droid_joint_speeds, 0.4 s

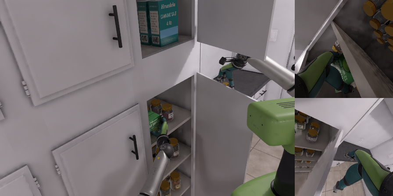R joints 107 36 -70 74 72 -93 35, 654 -225 252, 0 0 -100, 100 0 0, 96, tips 15 -12 123, 21 106 124, 4 106 125, -13 107 122, -28 104 102. L joints 44 24 -44 92 -28 -36 -28, 748 156 59, 87 48 14, -49 87 0, 96, tips 15 8 123, 21 -106 122, 4 -102 125, -12 -103 122, -28 -102 103. Camera -210 387 742, 86 -20 -47, -27 -96 -9

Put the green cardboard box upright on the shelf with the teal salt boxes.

[0.00, 0.00, 0.00, 0.00, 0.00, 0.00, 0.00, 0.00, 0.000, 0.000, 0.000, 0.000, 0.000, 0.000, 0.000, 0.000, 0.000, 0.000, 0.000, 0.000, 0.000, 0.000, 0.000, 0.03, 0.02, -0.02, 0.05, 0.06, -0.06, -0.04, 0.15, 0.000, 0.000, 0.000, 0.000, 0.000, 0.000, 0.000, 0.000, 0.000, 0.000, -0.003, 0.000, 0.000, 0.000, 0.000]
